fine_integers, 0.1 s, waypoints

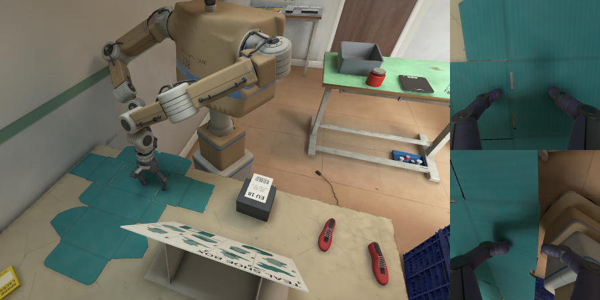R 330 -166 -8, 19 33 -92, -86 -41 -32, 44, tips 0 -30 128, 0 31 131. L 412 41 17, 13 7 -99, 49 -87 0, 74, tips 0 46 145, 0 -45 145. Base. Camera 527 646 735, -46 -54 -70, -74 67 -3
32981,-16561,-762,-23515,14285,171,4431,0,-2995,12788,0,3096,13080,41246,4103,1748,-29952,-7911,-2189,7413,0,4570,14549,0,-4502,14491,0,0,0

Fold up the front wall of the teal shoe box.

34508,-15747,-404,-23836,14282,421,4615,0,-3220,13078,0,3122,13088,41153,4117,854,-30160,-7958,-2201,7445,0,4513,14617,0,-4466,14671,31,7,-5
